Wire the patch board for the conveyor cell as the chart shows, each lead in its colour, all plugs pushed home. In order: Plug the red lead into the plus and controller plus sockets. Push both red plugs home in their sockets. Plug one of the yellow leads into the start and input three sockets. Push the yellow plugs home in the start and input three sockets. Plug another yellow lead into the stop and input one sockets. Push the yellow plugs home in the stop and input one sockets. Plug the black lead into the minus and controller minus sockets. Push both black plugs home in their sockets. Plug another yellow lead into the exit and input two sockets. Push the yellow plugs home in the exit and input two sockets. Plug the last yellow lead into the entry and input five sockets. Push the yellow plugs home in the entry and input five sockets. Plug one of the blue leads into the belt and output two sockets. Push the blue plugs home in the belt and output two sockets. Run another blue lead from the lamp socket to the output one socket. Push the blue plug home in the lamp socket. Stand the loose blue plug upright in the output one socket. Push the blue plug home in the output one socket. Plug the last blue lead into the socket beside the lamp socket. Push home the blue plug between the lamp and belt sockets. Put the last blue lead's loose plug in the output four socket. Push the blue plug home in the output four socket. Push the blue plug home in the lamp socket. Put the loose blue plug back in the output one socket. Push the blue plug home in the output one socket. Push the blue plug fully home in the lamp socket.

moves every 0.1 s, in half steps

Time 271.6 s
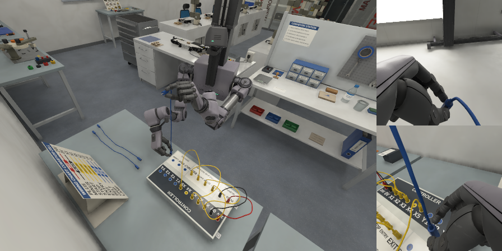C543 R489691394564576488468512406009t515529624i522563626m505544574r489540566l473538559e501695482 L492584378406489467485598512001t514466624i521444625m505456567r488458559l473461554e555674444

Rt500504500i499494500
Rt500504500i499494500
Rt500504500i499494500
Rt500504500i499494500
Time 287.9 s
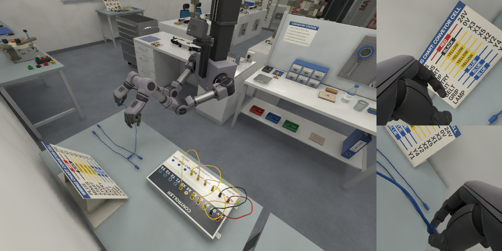C543 R390692505466594507442485420002t515533624i521556626m505545564r488543557l472539552e481691545 L439661417508595471575514565011t515472625i522435625m505457574r489460566l473463559e502674476

B486510436
B488508443
B489507452
B491506460
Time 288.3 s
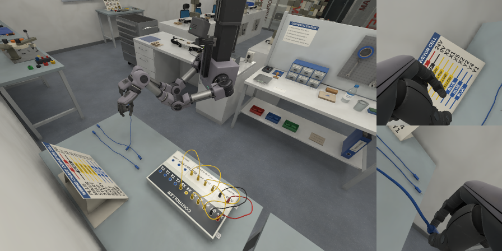C543 R390692532468594512430485430002t515533624i521556626m505545564r488543557l472539552e487691558 L425661437503595470584514553011t515472625i522435625m505457574r489460566l473463559e496674486

B493504471
B496503481
B498501491
hold
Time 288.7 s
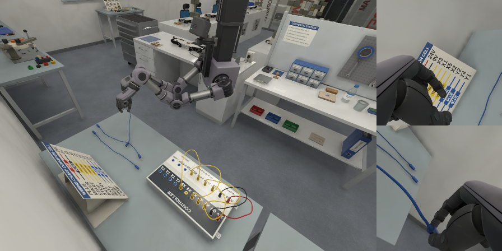C543 R391692540468594514427485433002t515533624i521556626m505545564r488543557l472539552e489691562 L421661444502595470586514549011t515472625i522435625m505457574r489460566l473463559e494674490

hold
hold
hold
hold
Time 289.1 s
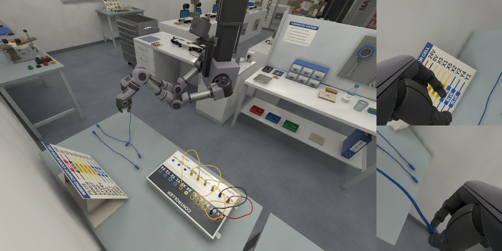C543 R391692540468594514427485433002t515533624i521556626m505545564r488543557l472539552e489691562 L421661444502595470586514549011t515472625i522435625m505457574r489460566l473463559e494674491

hold
hold
hold
hold
hold
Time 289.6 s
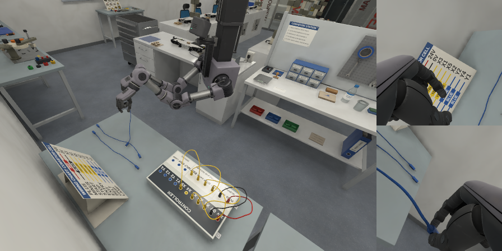C543 R391692540468594514427485433002t515533624i521556626m505545564r488543557l472539552e489691562 L421661444502595470586514549011t515472625i522435625m505457574r489460566l473463559e494674491

hold
hold
L496514498494506499500
L492532496487514499500
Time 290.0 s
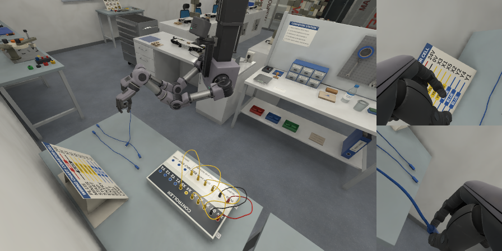C543 R391692540468594514427485433002t515533624i521556626m505545564r488543557l472539552e489691562 L420663443501595468588515546011t515472625i522435625m505457574r489460566l473463559e494675491

L489554495481520501500
L487566494477526501500
L485574496473528499500
L483574497473528499500
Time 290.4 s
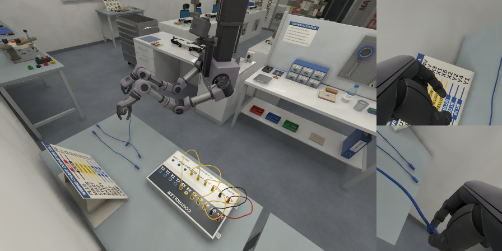C543 R391692540468594514427485433002t515533624i521556626m505545564r488543557l472539552e489691562 L417676442494588452594520526011t515472625i522435625m505457574r489460566l473463559e499686493

L483580499474528501500
L484584501474530501500
L485594503476530499500
L483602504476528499500
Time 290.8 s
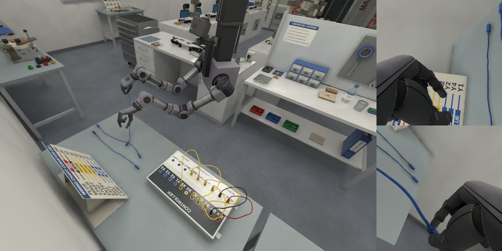C543 R391692540468594514427485433002t515533624i521556626m505545564r488543557l472539552e489691562 L414693442483578440597523502011t515472625i522435625m505457574r489460566l473463559e507699495

L486610504478524500500
L490608507483518499500
L493612504488512501500
L497608502494508502500
